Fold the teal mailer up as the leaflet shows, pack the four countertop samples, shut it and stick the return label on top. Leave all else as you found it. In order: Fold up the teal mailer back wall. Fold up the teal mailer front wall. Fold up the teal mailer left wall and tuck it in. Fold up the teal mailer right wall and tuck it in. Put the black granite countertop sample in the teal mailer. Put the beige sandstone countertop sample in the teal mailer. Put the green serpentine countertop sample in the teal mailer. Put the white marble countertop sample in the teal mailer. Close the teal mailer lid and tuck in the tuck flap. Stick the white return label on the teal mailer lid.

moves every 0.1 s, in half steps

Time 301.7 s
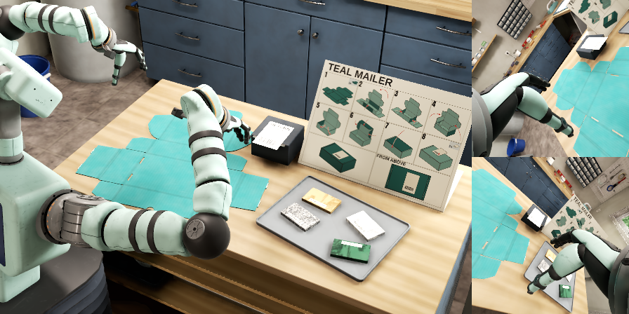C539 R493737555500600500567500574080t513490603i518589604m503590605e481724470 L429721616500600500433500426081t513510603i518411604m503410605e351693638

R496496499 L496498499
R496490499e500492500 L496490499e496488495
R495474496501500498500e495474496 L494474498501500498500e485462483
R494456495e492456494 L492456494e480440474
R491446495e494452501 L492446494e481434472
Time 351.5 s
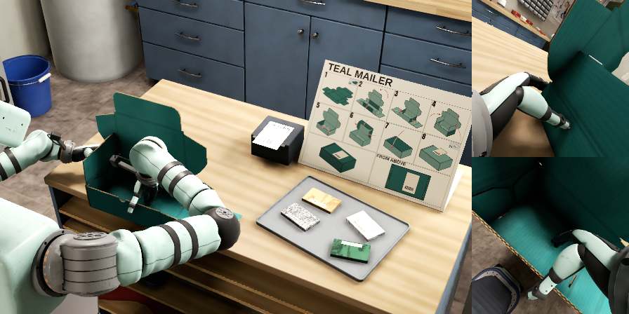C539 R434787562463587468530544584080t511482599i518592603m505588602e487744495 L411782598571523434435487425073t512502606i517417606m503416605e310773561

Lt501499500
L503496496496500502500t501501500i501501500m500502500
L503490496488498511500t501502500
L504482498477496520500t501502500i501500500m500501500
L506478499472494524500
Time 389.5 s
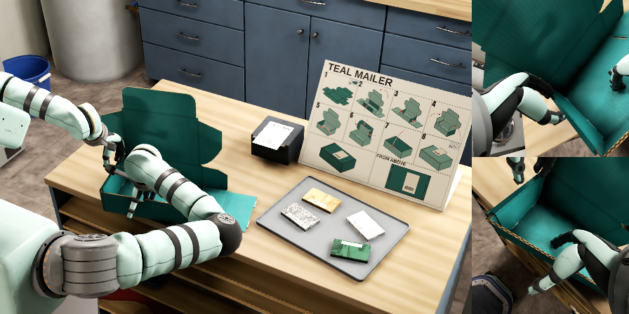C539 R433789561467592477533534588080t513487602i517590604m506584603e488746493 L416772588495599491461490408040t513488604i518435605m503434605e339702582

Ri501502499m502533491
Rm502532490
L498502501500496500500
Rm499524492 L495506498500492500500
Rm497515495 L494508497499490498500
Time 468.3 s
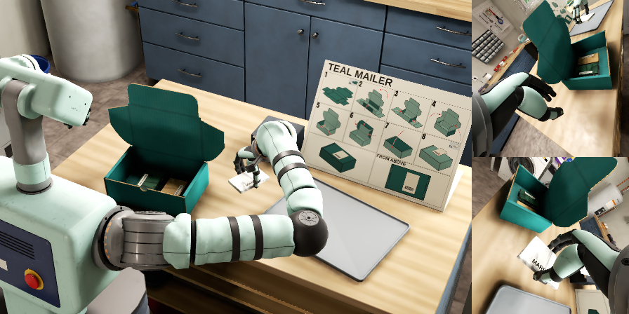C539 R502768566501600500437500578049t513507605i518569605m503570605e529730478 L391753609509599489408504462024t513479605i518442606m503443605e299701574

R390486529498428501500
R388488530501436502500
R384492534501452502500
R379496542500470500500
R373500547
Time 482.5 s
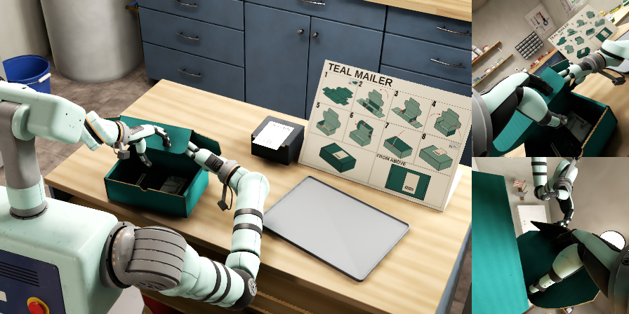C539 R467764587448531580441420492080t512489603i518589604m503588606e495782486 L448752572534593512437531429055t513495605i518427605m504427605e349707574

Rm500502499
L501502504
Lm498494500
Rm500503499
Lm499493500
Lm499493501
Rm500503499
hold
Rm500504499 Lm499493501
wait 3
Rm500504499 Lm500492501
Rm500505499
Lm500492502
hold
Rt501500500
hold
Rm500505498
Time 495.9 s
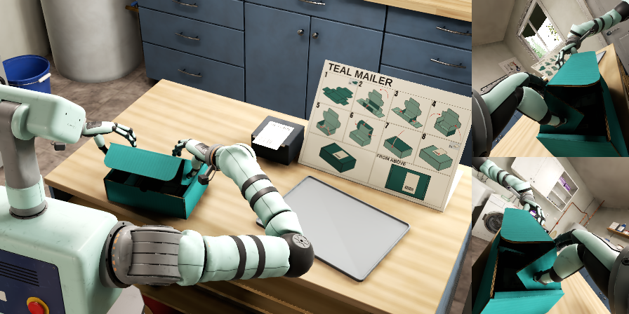C539 R463763575452583528452448571052t512506605i518573606m503570605e525750481 L422763590554583488416552481052t513493605i518427606m503429605e313742563

Rt500499500i500497500 L496492501t500494500m500501500
L483476513t500495500m500501500
L475452513500494504500t500497500
Ri500497500 L479422491499482513500t500503499i500499499m500498500
Rt501501500 L496410465495470521500t500506499i500497499m500496500
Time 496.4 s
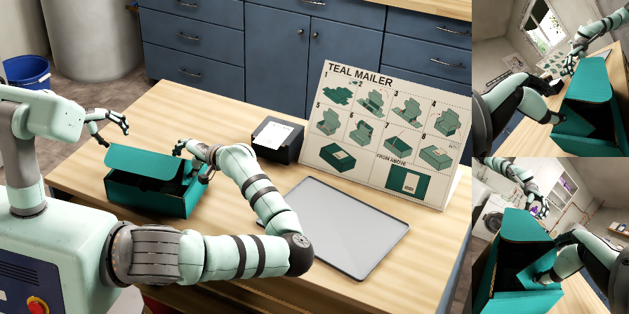C539 R463763575452583528452449571055t512504605i518573606m503571605e525750481 L418751591549587492415545473049t513491605i518429605m503430605e310732563

L516434458495468521500t500505500i500497500
L518470474e516442509
L508492493499494503500
Rt501500500
Ri500497500 L497498499
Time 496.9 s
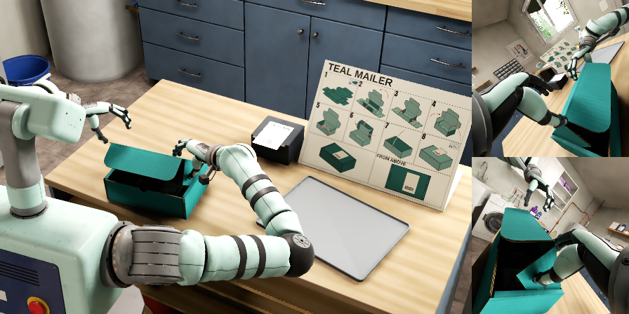C539 R463763575452583528452449571055t512504605i518573605m503571605e525750481 L421746587543590496416539462055t513495605i518427605m503427605e310716564

Rm500501500
hold
R499496498
hold
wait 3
R499498496 L533498473498484511500
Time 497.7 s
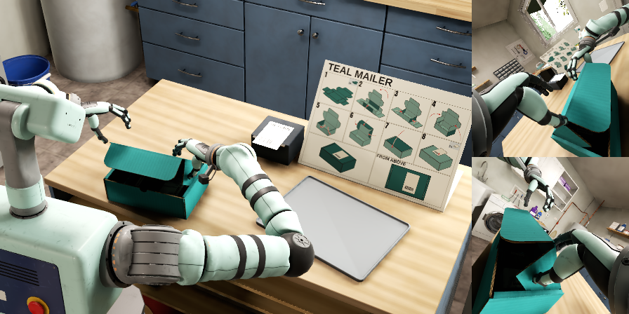C539 R463763575452583528452449571056t512503604i518573605m503572605e525750481 L421746587543590496416539462055t513495605i518427605m503427605e310716564

L567498450496466523500
R502500495i500498500 L584494444496456525500
L592500443496454525500
R499498496 L592508443496456525500
L559506459498472518500
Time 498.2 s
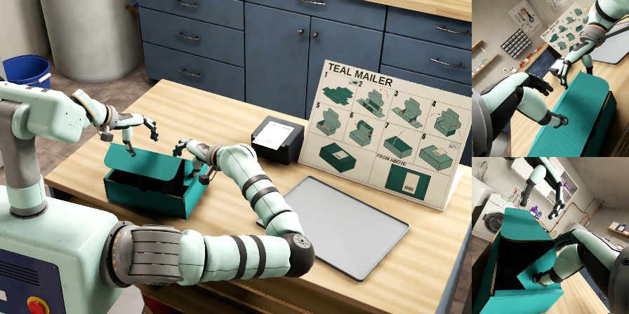C539 R463763574452583528452449571056t512503604i518573605m503572605e525750481 L442747573522598504429518432055t513495605i518427605m503427605e343709574

L521500482500490506500
hold
hold
hold
hold
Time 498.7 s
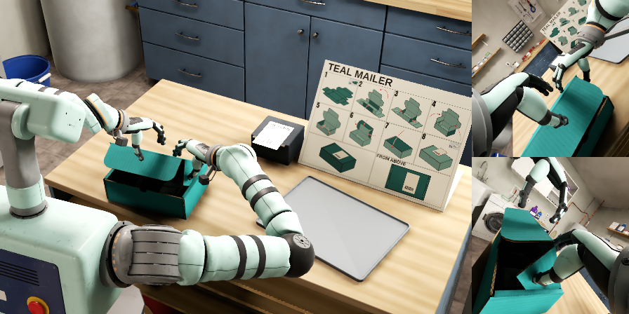C539 R463763574452583528452449571056t512503604i517573605m503572605e525750480 L445748571519598505432517429055t513495605i518427605m503427605e349707574

L501520502483500506500
R501496497 L500538506468500512500
R518486502499500498500 L500530506476500509500
R537480514492502496500 L499512503489500504500
R550498543470506488500t500501500i500502500m500502500
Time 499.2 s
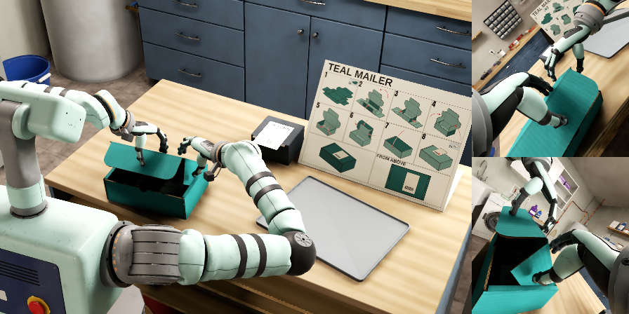C539 R468762576453584526452451573055t513504605i518571605m503572605e526748481 L445754572512599488431500427056t513495605i518426605m503427605e350710575

R552526572449510478500
R535554577441508473500
R511572564440506471500 L496500500502500499500
R494568536452506475500 L495504498513500495500
R485554512470510481500 L495510493528500490500
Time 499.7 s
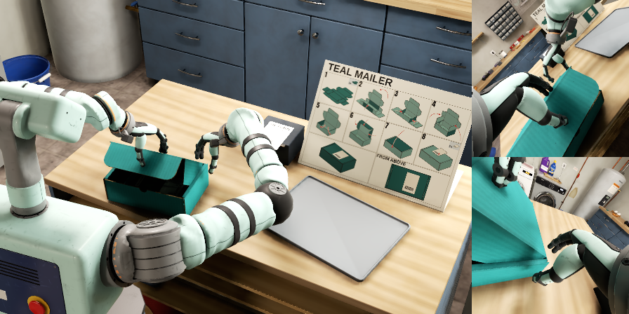C539 R476777591472594482452502587056t513505605i517574605m503573605e514736507 L445755572514599492431504427056t513495605i518426605m503427605e349710575

R483536495483514489500 L496514489539500485500
R487520488494514496500 L498518488544500481500
R492508490500510500500 L501522497533502486500
R496500495500504500500 L504526511515502494500
L508528523502500499500t500500499
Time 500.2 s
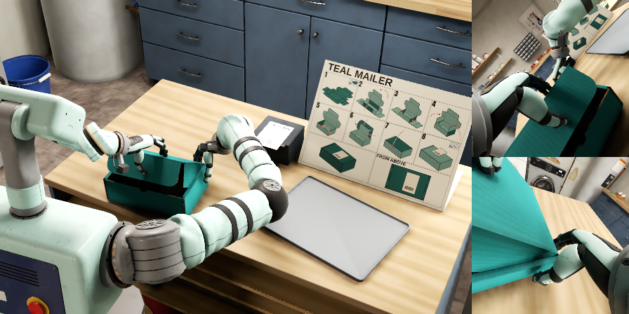C539 R473783589474594478460511591056t513505605i517574605m503573605e513737508 L445760573525595520433532433056t513496605i518426605m503427605e349719575

L507530525496498501500
L502534510504500499500
L497534491515500494500t499498500
L496522489512500493500t498497500
hold
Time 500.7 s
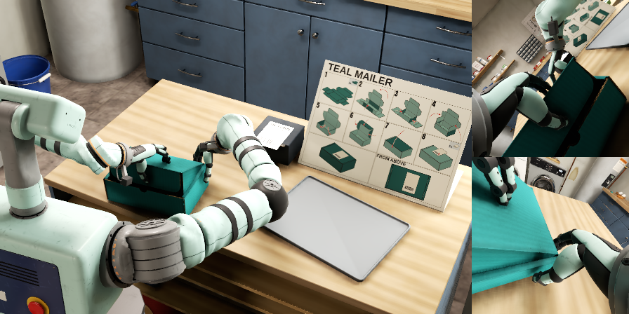C539 R473783589474594478460511591056t513505605i517574605m503573605e513737508 L446768575527593525434537434058t514497604i518425605m503426605e349726575

L499502498502500499500
Lt498496501i500502500
Li500503500
L499502498
L497510491504500500500t498495500
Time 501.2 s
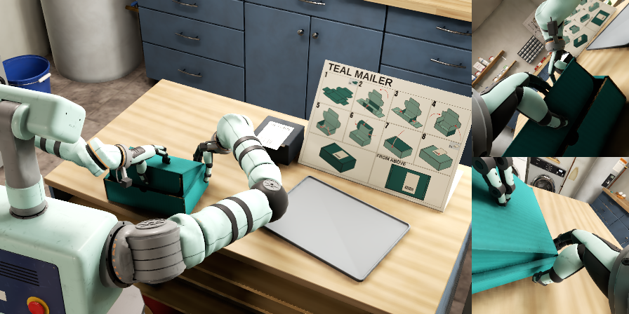C539 R473783589474594478460511591056t513505605i517574605m503573605e513737508 L446768574527593526434538435058t513497605i517425605m503426605e349727575

L494516483503500501500e506512498
L495510481486498509500t498495500i501504500e509490501
L494502479468498518500t498495500e511470502
L496500482461498521500t499495500i501506500m500503500e510462503
L497502491459498522500t501500500m500504500
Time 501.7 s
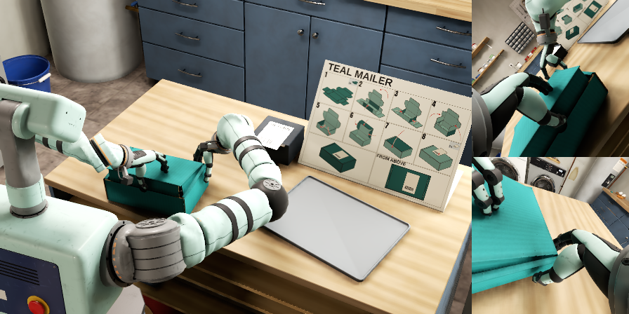C539 R473783590474594478460511591056t513505605i517574605m503573605e513737508 L444771570517598510433519429054t511492605i518426605m503424605e351723575

L499504498460500523500t501502500i500504501
L499504503460502523500t501503500i500500501
L499506503460502523500i500498500m501504500
L501506502463502522500i500497500
L500502500477500513500
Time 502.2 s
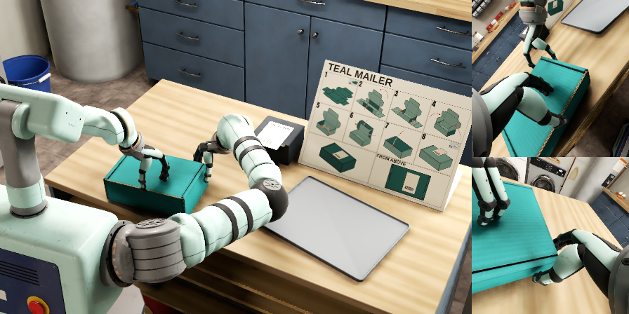C539 R473783590474594478460511591056t513505605i517574605m503573605e513737508 L444773569495596473432477430054t512494605i518428605m504428605e356717575

L499500496491500503500m500501501
L496500495498500501500
Lm500499501
R499492498t500503500i500497500m500497500 L496496500t500497500i500502500m500503501
R508460499t500508500i500492500m500492500 L491464505t500492500i500507500m500509500
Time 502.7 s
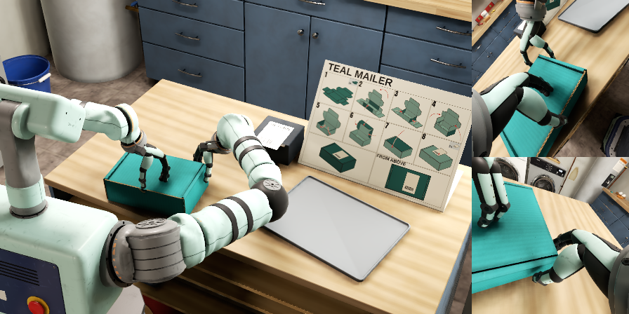C539 R473782589474594478460511591055t513505605i517574605m503573605e513736508 L444772569493595470433473431054t512494605i518427606m504429605e357717575

R517428500504502499500t500512500i500488500m500488500 L485430512500502500500t500488500i500511500m499511500
R528430500517514494500t500511500i500488500m500488500 L478432517500514500500i500511500m499505500
R540448500534528489500t500511500i500490500m500495500 L473454520499526498500t500497500i500505500m500504500
R549466501546538485500t500503500i500495500m500494500 L471472526499534496500m500501500
R553476504553544482500t500503500i500497500 L469482531499540496500t501494499i499505499m500504499
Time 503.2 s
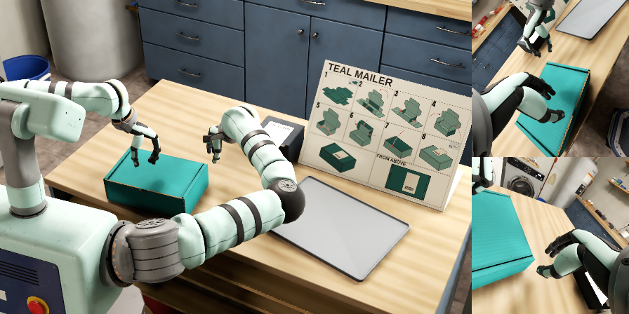C539 R482769591479598498475496597028t513519605i517559605m503560606e522730498 L439760574490595470424474441033t512484605i518438606m503438605e350712575

R551480505555544482500i500498500m500498500 L468488533499542496500t500499500i500501500m500501500
R549482505555544482500t501509498i500493499m500498499 L467488531501544497500t501495499i500504499m500502499
R548482508558546483500t500502500i500499500 L466486530501544497500t500501500i500499500m500499500
R550482507560546482500m500499500 L466486530499542496500
R551482507559548480500 L469486531499542496500
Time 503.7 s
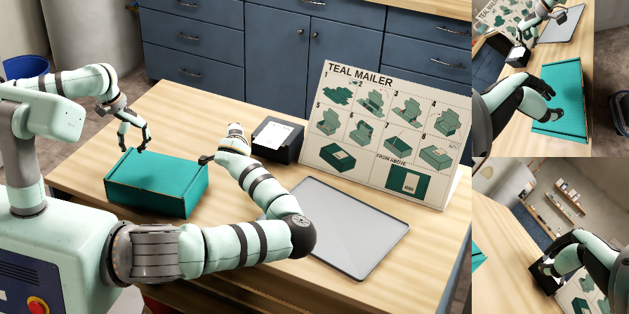C539 R498763595509583556512444582020t513523604i517555605m503556605e525745485 L429756584482595476405477480028t513481604i518440605m503440605e344717575

R552486508557548481500 L469488531501542497500
R552498513553546483500 L470488528501540497500
R546518515545540483500 L474488522499534498500
R534562522526524490500e446558516 L483492513499520498500
R522596526509510495500e460534519
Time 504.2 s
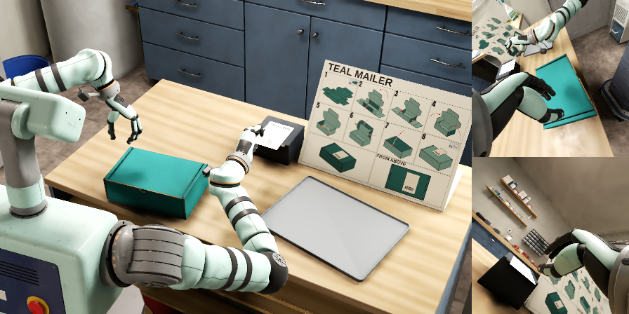C539 R512766600541551575525414545022t513522605i517556605m503556605e511768485 L423753591478596482403480511030t513482604i518440605m503440605e344719575

R510568516
R501522504
R499500498
hold
hold
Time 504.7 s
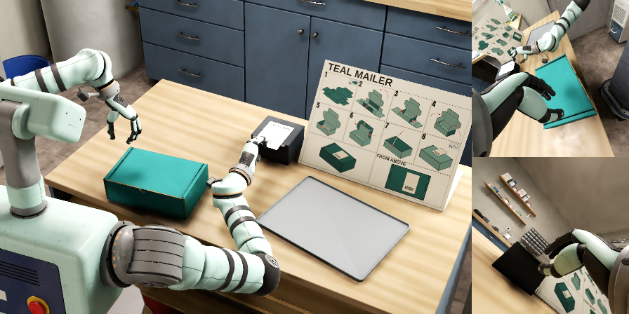C539 R513775602543550575525413544022t513522605i517556605m503556605e508771486 L423753591478596482403480511030t513482604i518440605m503440605e344719575

hold
hold
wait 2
R508498516
R517500534
R519502540
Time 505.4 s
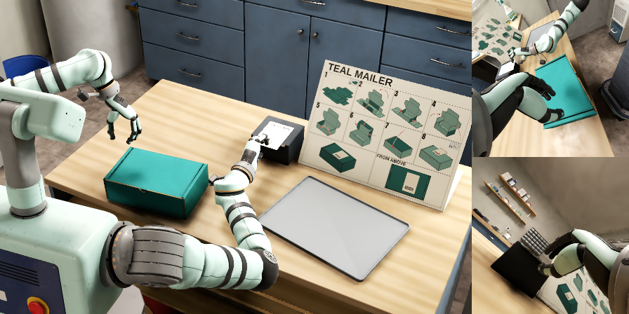C539 R515776606543550575525413544022t513522605i517556605m503556605e507770490 L423753591478596482403479511030t513482604i518440605m503440605e344719575

R518502536
R509498520
hold
hold
R499496498
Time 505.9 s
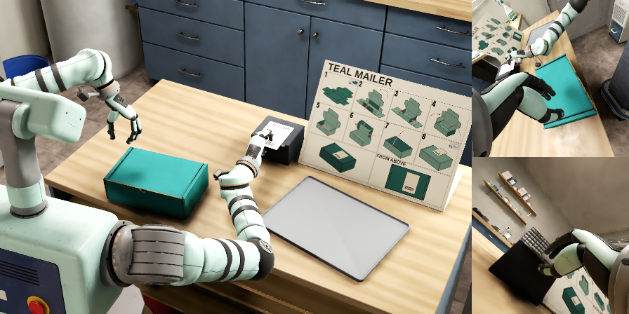C539 R518776611543550575525413544022t513522605i517556605m503556605e505768494 L423754591478596482403479511030t513482604i518440605m503440605e344719575

hold
hold
Rt500503500i500497500m500497500
R499496496t500505500i500495500m500495500
Rt500505500i500495500m500495500
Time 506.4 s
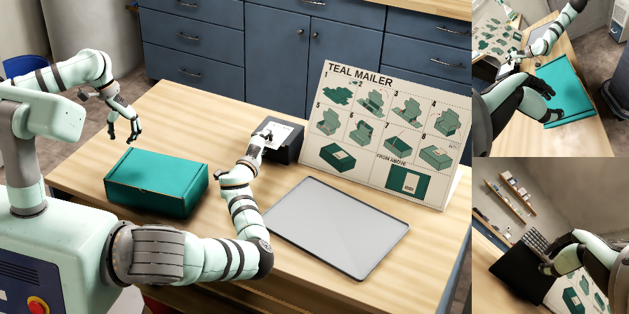C539 R518777611543550575525414544017t513524605i517554605m503554605e505768494 L423754591478596482403479511030t513482604i518440605m503440605e344719575

Rt500505500i500494500m500495500
Rt500505500i500494500m500495500
Rt500505500i500494500m500495500
Rt500505500i500494500m500494500
Rt500505500i500495500m500494500
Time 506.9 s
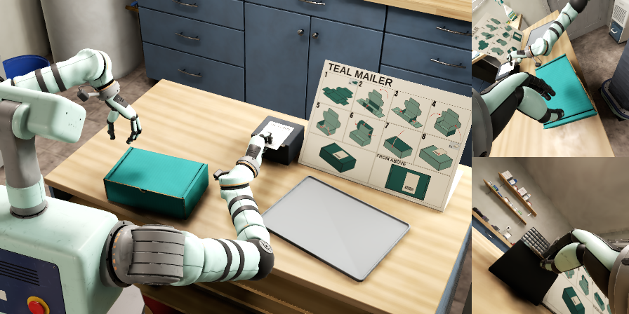C539 R518777611543550575525413544003t513531605i517546606m503546606e505768494 L423754591478596482403479511030t513482604i518440605m503440605e344719575

Rt500506500i500498500
Rt500505498i500496498m500498498
Rt501510496i500492497m500497497
Rt501514494i499489496m501494496
R499496498t501515494
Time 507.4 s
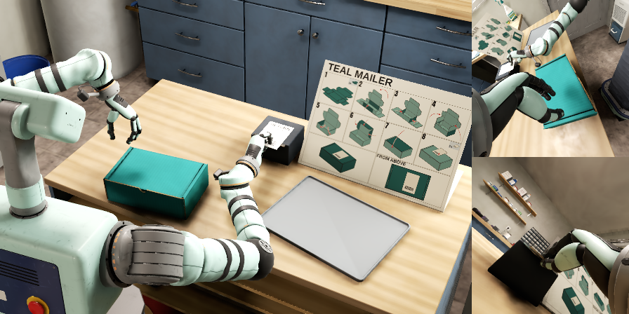C539 R518776611543550575525413543000t513532605i518543606m503545605e505768494 L423754591478596482403479511030t513482604i518440605m503440605e344719575

R499486496i499491496
R495474493
R493456488e516488496
R489440483m500497499e521484494
R489434481e519482495
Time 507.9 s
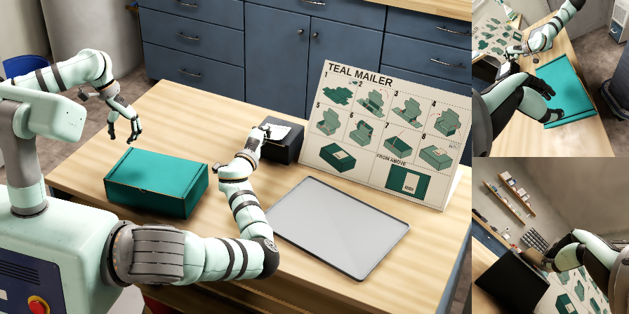C539 R517768610543550575525414544000t512533604i518541605m504543605e508766493 L423754591478596482403479511030t513482604i518440605m503440605e344719575

R487436481502500499500
R473448478504498499500
R454464472504498499500
R436480464508496497500
R421492459509496497500e482530485
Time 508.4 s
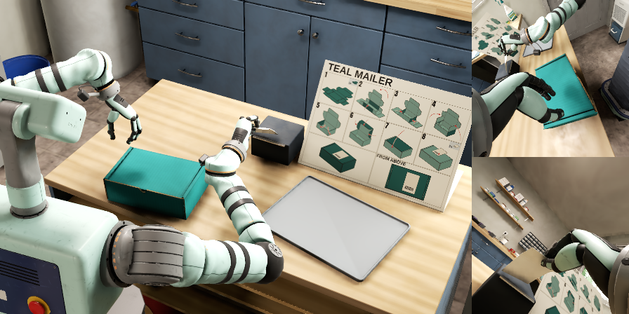C539 R507757603542547577523412541000t512533604i518540605m504544605e509767490 L423754591478596482403479511030t513482604i518440605m503440605e344719575

R416498456509496497500t503513495i499495497e478532487
R414498457509494495500e474534488
R415500459509494495500e471534490
R415500459509496497500e468532493
R416500458511496496500
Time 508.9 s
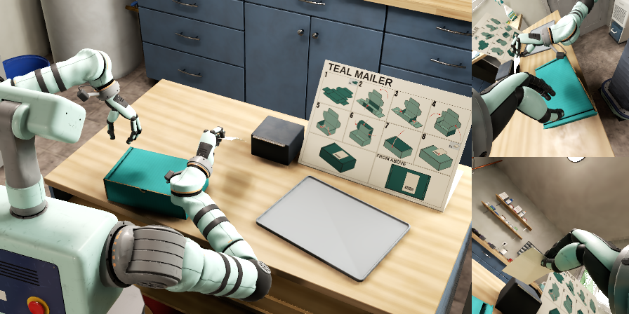C539 R483757592540539583518408535000t512533604i517541605m504543605e502776486 L423754591478596482403479511030t513482604i518440605m503440605e344719575

R416500458511496494500
R416498456509494495500
R416500456509494497500e464522496
R416500458509494497500e464520501
R416500458509494495500e460520500
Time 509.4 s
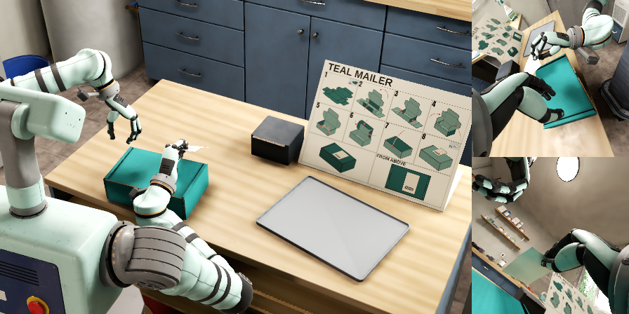C539 R460757581538530588512405527000t512533604i517541605m504543605e492784484 L423753591478596482403480511030t513482604i518440605m503440605e344719575

R416500458509496495500e458520501
R422498461509496497500e460516502
R452498475
hold
hold
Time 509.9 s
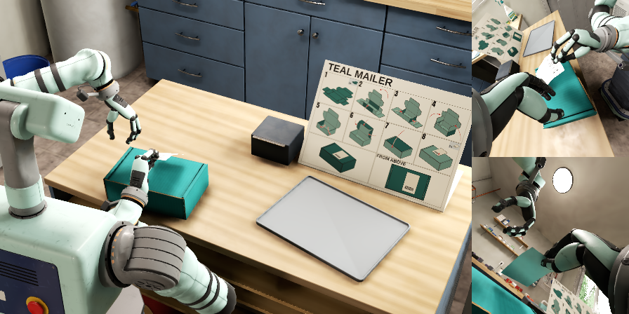C539 R445757574536524590509403522000t512533604i517541605m504543605e484788484 L422754591478596482403480511030t513482604i518440605m503440605e344719575

R502498499
hold
hold
R501512502 L513502501
R501526504t504513495i500495498m500496498 L530508506
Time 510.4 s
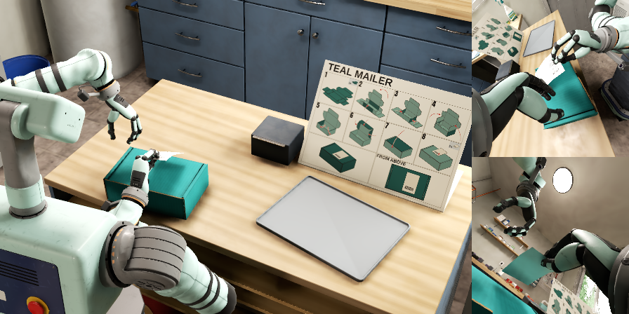C539 R445758574536524590509403522000t512533604i517541605m504543605e484788484 L424754592478596482403480511030t513482604i518440605m503440605e346719575

R503532501496500501500 L537512508
R501530497492500503500 L536512506
R499526492487500505500 L536510504
R496522489481500507500 L536510506
R496518489477500508500 L534512507
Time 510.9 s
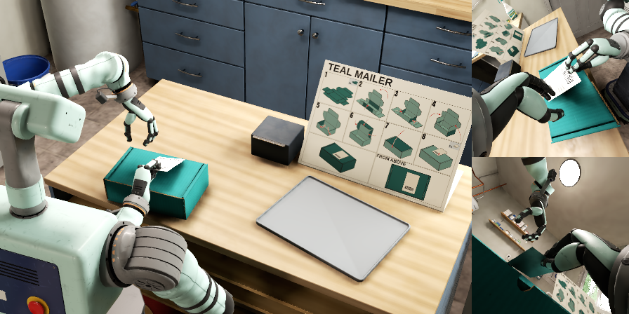C539 R445767573535534587513406531000t513533604i517541605m504543605e482790480 L434758594478596481403479511030t513482604i518440605m503440605e357721575

R497514491474500510500e489506493 L534512507
R497510492474500512500 L534510507
R498508494476500511500 L536512504
R498504494481500507500 L537524495
R499498496489500504500 L535536485
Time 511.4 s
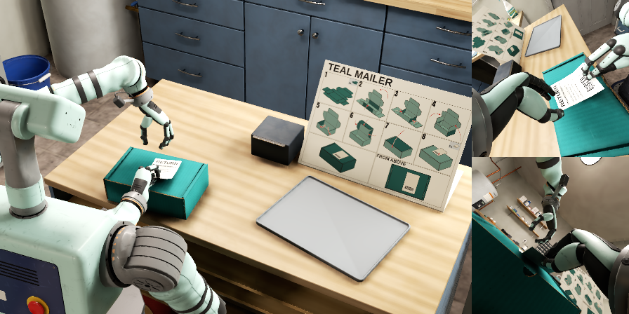C539 R444771572531555578521417551000t513533604i517541605m504543605e478792478 L444763596478596481403479511030t513482604i518440605m503440605e368723573

R501498497494500502500 L524540485
L515536488
L505532492
L499528496
L497514499
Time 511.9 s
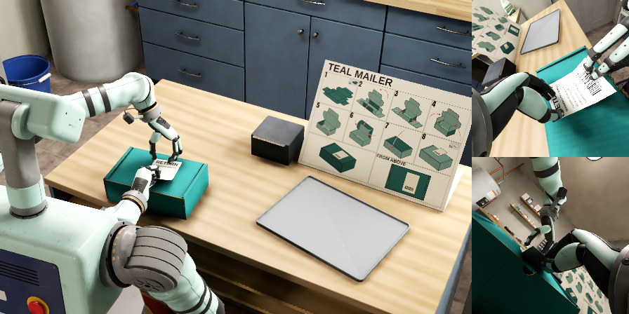C539 R444771572530557576522418553000t513533604i517541605m504543605e477792478 L448773593478596482403480511029t513482604i518440605m503441604e371729571

hold
Lm500498502
Lm500497502
Rt503510496i500496498m500497498 L495504498
Rt501503499i500499500m500499500 L492504490m500496503
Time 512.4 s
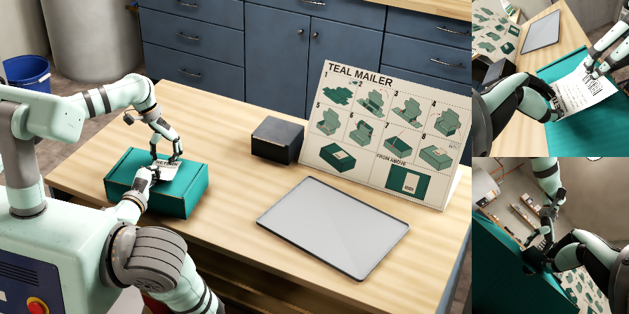C539 R444771571530557576522418553000t513534604i517541605m504543605e477792478 L448773593478596482403480511029t513482604i518440605m504442604e371729571

R497496497t500499500i500501500m500501500 L489504483
R492496484t500499500i500502501m500502500 L492504484m500495503
R486492467t500498500i500502501m500502500 L494504489m500493503
R480482446496500501500t500499499i500504501m500503500e486510480 L489504483
R476474434494500502500t499496499i499508500m500506500 L487504475m499490504
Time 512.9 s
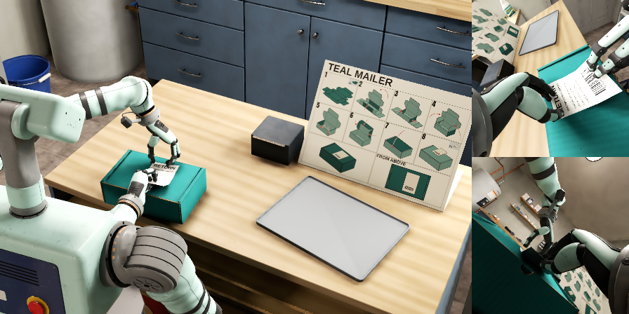C539 R442771567530558576522418554002t513529605i517543606m504545605e476793475 L447773591478596482403480511028t513482604i518440605m504443604e367730572

R483480455496500501500t499493499i500511500m500508500 L489504481i500499500
Rt499492500i500509500 Lm499490503
Rt500493500 Lm499491503
Lm500491503
hold
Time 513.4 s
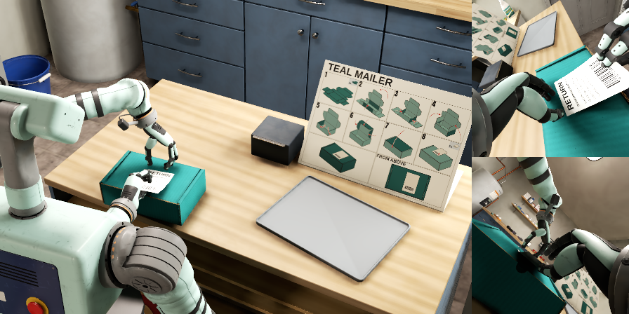C539 R439768560529560574522420556019t513521604i517553606m504553605e473795473 L445773588479596482403480511029t513482604i518439605m503441605e365730573

R499498498 Lm500490503
Lm500489503
Ri500493499m500496500
hold
Ri500494500m500496501 Lm500488504
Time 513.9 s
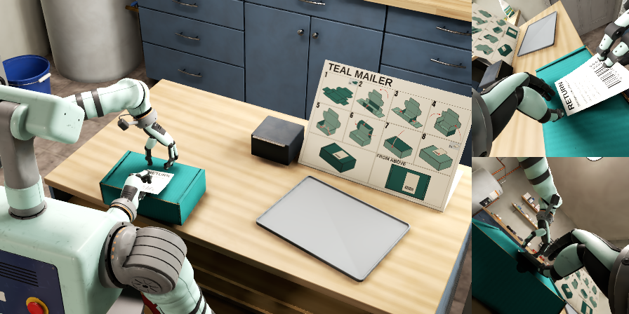C539 R439768560530560574522420556017t513520604i517549605m504550605e473795473 L445773588479596482403480511029t513482604i518439605m503441605e365730573

Ri500495500m500496500
Ri500495500m500495500
Ri500495500m500494500
Rm500495500 Lm500487503
Rt500504500i500498499m500500499
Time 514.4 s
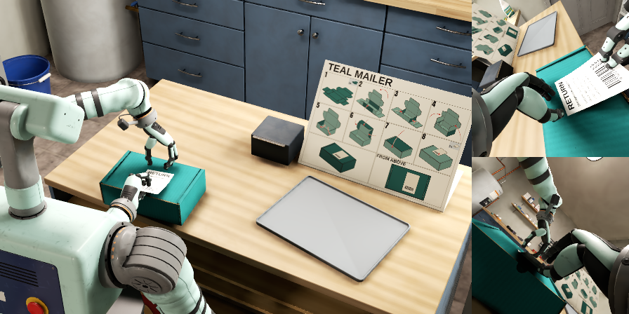C539 R439768560530560574522420556010t513520604i517543606m504543606e473795473 L445773588479596482403480511029t513482604i518439605m503441605e365730573

Rt501508499i500496498m500500499
Rt501513497i500493496m500499498 Lm500486503
Rt501511497
Rt501509498i499494498m500496499
Lm500486504
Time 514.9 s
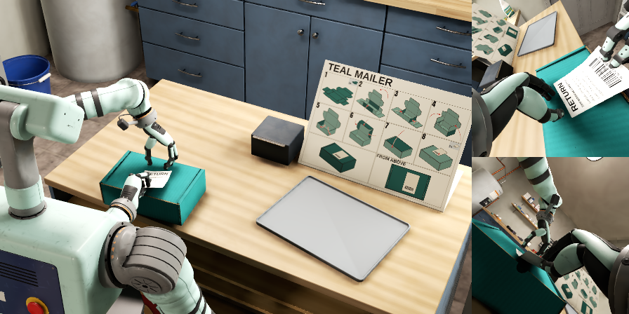C539 R439768560530560574522420556000t513529602i518538603m504542604e473795473 L445773588479596482403480511030t513482604i518439605m504440605e365730573

Ri499494498
R505498507t501508498i500492497m500497499 L504506505m500485504
R509498520t501509497i500492496 L509508518
R514498531t501510497i498491496m500496499 L513508529
R515498535t500511497i497493497 L516508537
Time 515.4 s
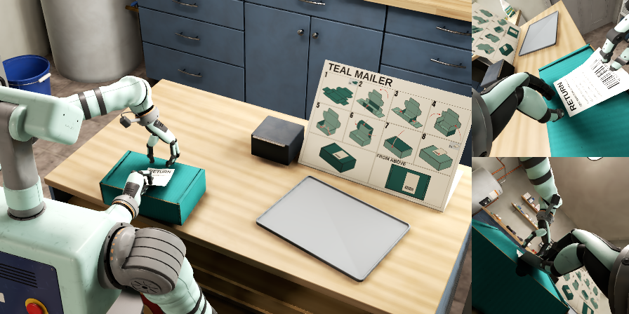C539 R441768564530560574522420555000t513529603i519536603m503540604e474794475 L447773591479596482403480511030t513482604i518439605m505440605e370730572

R515498535t501511497 L515508539
R514498533i499492496e513490523 L512506538m498484503
R511498524t502512496 L509492529
L506464515m497490501
R499496498 L501450502m500509498
